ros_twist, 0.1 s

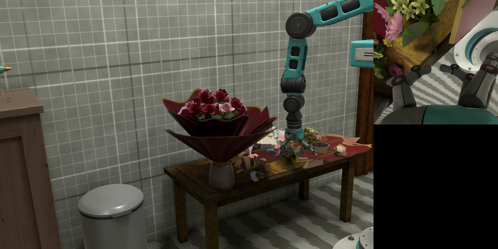R 363 195 67, 1 -4 -100, -69 -73 3, 14, tips 0 -15 108, 19 86 109, 0 13 109, -19 86 108. Camera -714 1235 604, 86 -43 -25, -46 -89 -6

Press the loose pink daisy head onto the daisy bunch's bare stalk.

twist: {linear: {x: 0.000, y: 0.000, z: 0.000}, angular: {x: 0.00, y: 0.00, z: 0.00}}
gripper: {position: 0.014}
thumb: {thumb_x: 0.000, thumb_y: 0.000, thumb_z: 0.000}
index: {index_x: 0.000, index_y: 0.000, index_z: 0.000}
middle: {middle_x: 0.000, middle_y: 0.000, middle_z: 0.000}
ring: {ring_x: 0.000, ring_y: 0.000, ring_z: 0.000}
